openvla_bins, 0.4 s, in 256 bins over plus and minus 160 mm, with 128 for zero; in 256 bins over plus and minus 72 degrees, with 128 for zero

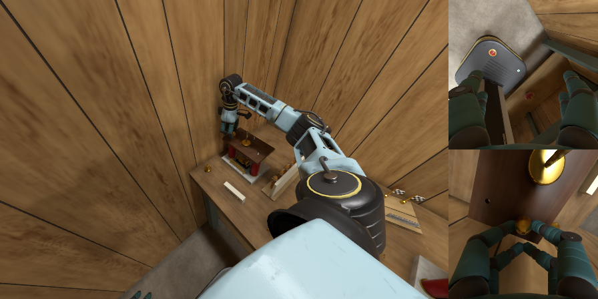R 24 -77 699, 0 71 71, -37 66 -66, 18, tips 18 -16 131, 19 17 131, -19 6 127, -19 -6 127. L -253 510 430, 21 42 89, 4 -91 42, 112, tips 19 66 131, 19 -66 131, -19 -66 131, -19 66 131. Base. Head -42 45. Camera 1374, 0 -71 -71

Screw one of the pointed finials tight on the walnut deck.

127 130 125 128 112 112 38 128 115 132 128 147 136 128 138 133 128 119 133 128 128 128 128 128 128 255 128 128 128 128 128 128 128 128 128 128 128 128 128 128 128 128 128
